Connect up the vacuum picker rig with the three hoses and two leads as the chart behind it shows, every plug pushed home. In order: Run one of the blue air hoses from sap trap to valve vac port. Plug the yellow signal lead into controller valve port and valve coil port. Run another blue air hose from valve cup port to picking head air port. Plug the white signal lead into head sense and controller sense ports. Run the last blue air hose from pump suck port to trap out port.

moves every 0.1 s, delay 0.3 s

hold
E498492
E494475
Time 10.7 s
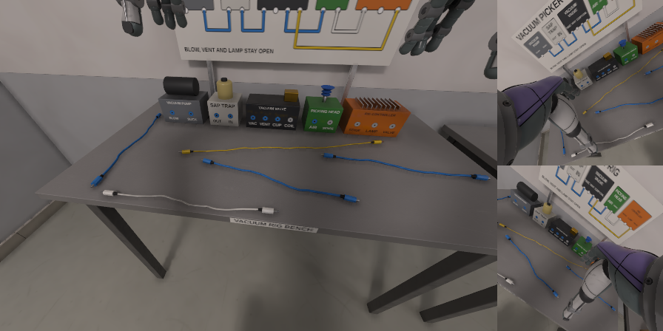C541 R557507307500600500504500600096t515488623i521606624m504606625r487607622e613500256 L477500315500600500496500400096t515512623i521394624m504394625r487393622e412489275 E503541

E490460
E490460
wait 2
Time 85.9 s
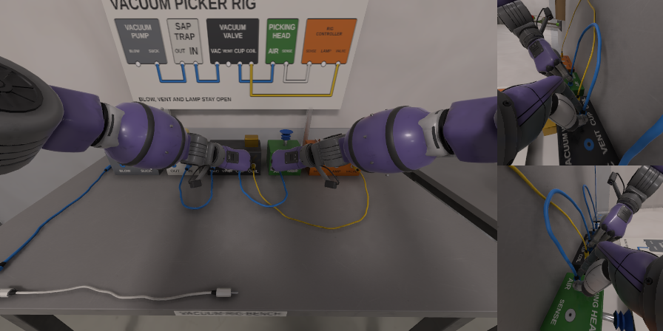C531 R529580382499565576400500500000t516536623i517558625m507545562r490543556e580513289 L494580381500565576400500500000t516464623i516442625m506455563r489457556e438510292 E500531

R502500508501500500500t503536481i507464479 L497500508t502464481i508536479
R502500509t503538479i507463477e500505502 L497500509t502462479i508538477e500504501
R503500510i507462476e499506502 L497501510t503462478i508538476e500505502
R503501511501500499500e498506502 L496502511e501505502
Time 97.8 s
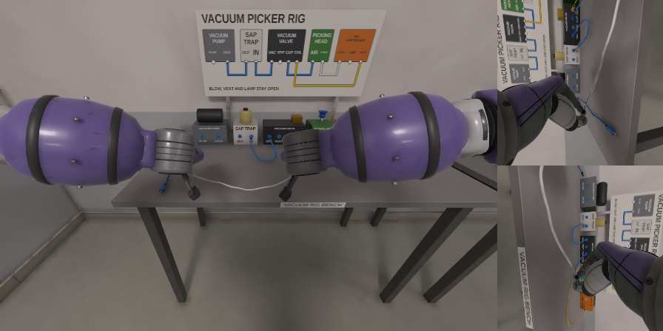C531 R543566358566564539452495588001t514536624i516559625m507545563r490543556e586509284 L452566358433564538454504412002t514465624i516441625m507455563r490457556e412511280 E500531

hold
L499500500
hold
hold
hold
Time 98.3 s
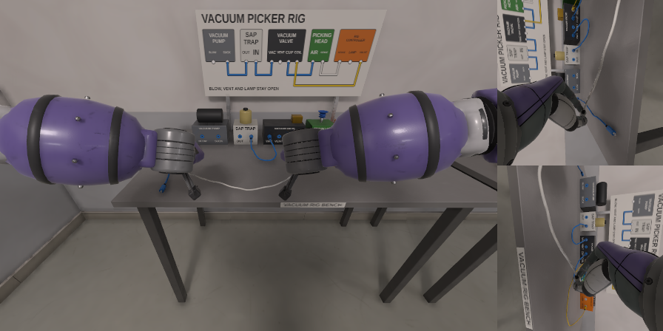C531 R543566358566564539452495588001t514536624i516559625m507545563r490543556e586509284 L452566358433564538454504411002t514465624i516441625m507455564r490457557e412511280 E500531

hold
B501498500
B504494500
B507490500
L501501500 B509487500
B511484500
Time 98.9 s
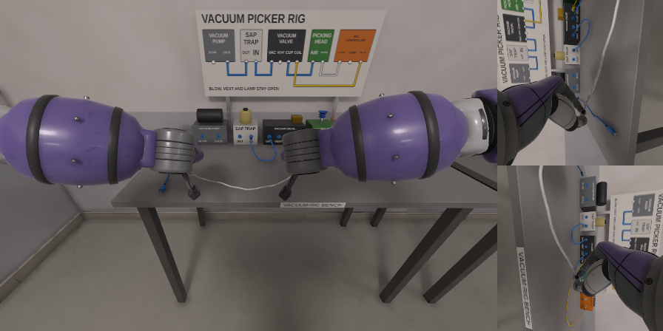C531 R543566358566564539452495588001t514536624i516559625m507545563r490543556e586509284 L452566358433564538454504411002t514465624i516441625m507455564r490457557e412511280 E500531

B513481500
B515478500
B516476500
B518474500
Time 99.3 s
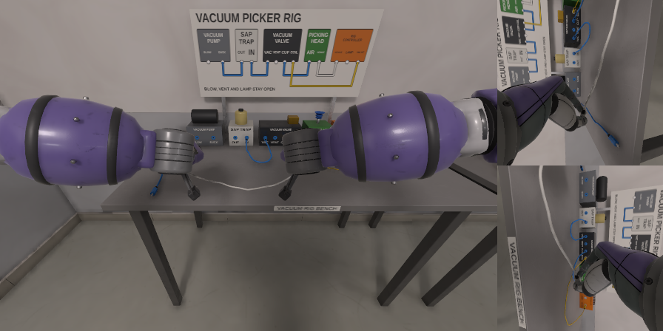C531 R543566358566564539452495588001t514536624i516559625m507545563r490543556e585509284 L452566358433564538454505411002t514465624i516441625m507455564r490457557e411511279 E500531

B520471500
B522469500
L501500501 B523467500
B524465500
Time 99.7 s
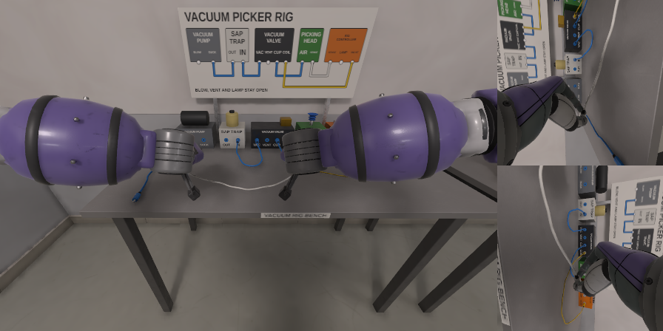C531 R543566358566564539452495588001t514536624i516559625m507545563r490543556e584509284 L452566358433564538454505411002t514465624i516441625m507455564r490457557e411511279 E500531

B525463500
B526462500
B526462500
B526462500
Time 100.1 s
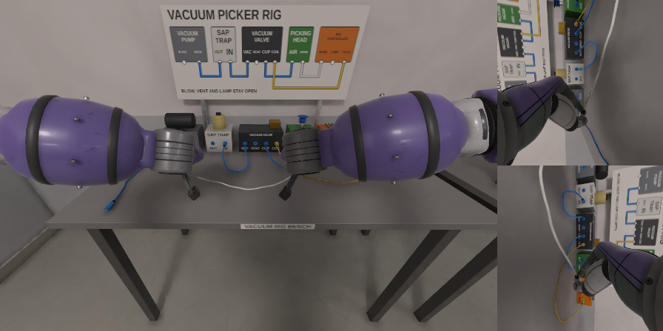C531 R543566358566564539452495588001t514536624i516559625m507545563r490543556e584509283 L452566358433564538454504411002t514465624i516441625m507455564r490457557e410511278 E500531

B527461500
B527461500
B527460500
B526461500
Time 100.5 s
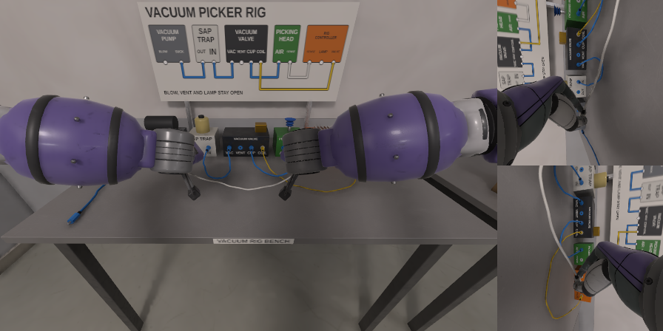C531 R543566358566564539452495588001t514536624i516559625m507545563r490543556e584509283 L452566358433564538454504411002t514465624i516441625m507455564r490457557e410511278 E500531

B526462500
B526463500
B525464500
B524466500
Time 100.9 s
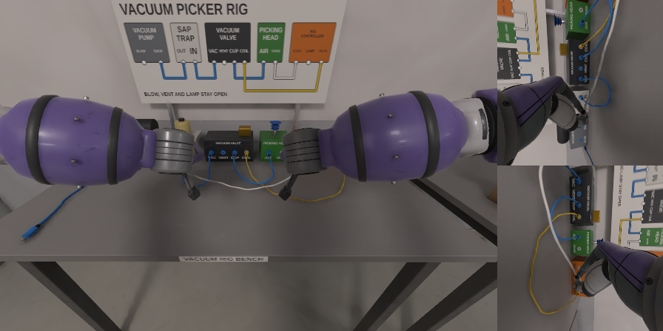C531 R543566358566564539452495588001t514536624i516559625m507545563r490543556e584509283 L452566358433564538454504411002t514465624i516441625m507455564r490457557e410511278 E500531

B522468500
B521470500
B519472500
B517474500
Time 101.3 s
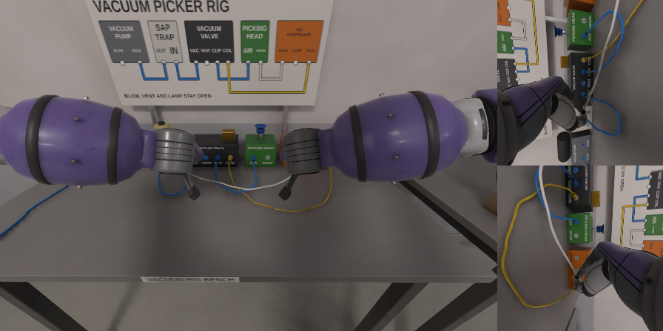C531 R543566358566564539452495588001t514536624i516559625m507545563r490543556e584509283 L452566358433564538454504411002t514465624i516441625m507455564r490457557e410511279 E500531

B516477500
B514480500
B512483500
B510486500
